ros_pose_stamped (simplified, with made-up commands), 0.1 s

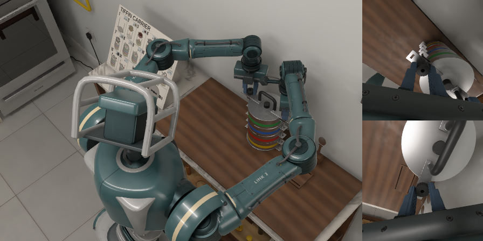R 574 -80 231, 1 0 -100, 82 58 1, 25. L 571 78 231, -1 -1 -100, 49 -87 1, 24. Base. Camera -217 -587 1378, 36 51 -78, 74 -67 -10
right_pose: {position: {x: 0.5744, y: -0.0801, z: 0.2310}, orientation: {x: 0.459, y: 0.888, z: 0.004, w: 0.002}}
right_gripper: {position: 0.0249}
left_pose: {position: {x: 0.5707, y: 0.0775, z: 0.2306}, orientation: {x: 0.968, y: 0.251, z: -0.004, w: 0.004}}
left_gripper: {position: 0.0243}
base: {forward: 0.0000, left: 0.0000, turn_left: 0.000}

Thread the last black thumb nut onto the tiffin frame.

right_pose: {position: {x: 0.5749, y: -0.0792, z: 0.2300}, orientation: {x: 0.675, y: 0.738, z: 0.005, w: -0.002}}
right_gripper: {position: 0.0000}
left_pose: {position: {x: 0.5718, y: 0.0773, z: 0.2306}, orientation: {x: 1.000, y: -0.004, z: 0.001, w: 0.005}}
left_gripper: {position: 0.0000}
base: {forward: -0.0001, left: 0.0000, turn_left: 0.000}
